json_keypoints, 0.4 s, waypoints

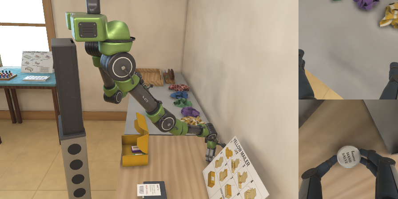R 695 -158 854, 6 -8 -99, -80 -60 0, 50, tips 0 -33 145, 12 34 146, -12 33 146. L 534 515 997, 45 15 -88, 15 -98 -9, 126, tips 0 103 127, 12 -100 130, -12 -103 128. Base. Camera -129 -1091 1739, 35 85 -39, 93 -37 3
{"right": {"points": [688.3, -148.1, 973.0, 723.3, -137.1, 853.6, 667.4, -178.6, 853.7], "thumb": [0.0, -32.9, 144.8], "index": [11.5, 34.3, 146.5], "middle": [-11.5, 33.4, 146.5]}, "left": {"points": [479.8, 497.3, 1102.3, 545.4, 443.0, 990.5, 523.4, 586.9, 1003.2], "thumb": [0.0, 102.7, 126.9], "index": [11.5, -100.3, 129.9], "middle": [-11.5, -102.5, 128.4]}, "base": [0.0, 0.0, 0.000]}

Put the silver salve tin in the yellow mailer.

{"right": {"points": [687.0, -148.5, 1001.5, 716.1, -142.0, 882.1, 672.0, -174.7, 882.2], "thumb": [0.0, -18.3, 141.9], "index": [11.5, 21.7, 144.4], "middle": [-11.5, 19.9, 144.3]}, "left": {"points": [478.6, 497.1, 1102.8, 544.2, 442.9, 991.1, 522.2, 586.7, 1003.9], "thumb": [0.0, 102.4, 126.3], "index": [11.5, -102.9, 128.5], "middle": [-11.5, -102.2, 127.8]}, "base": [-0.1, 0.1, 0.000]}
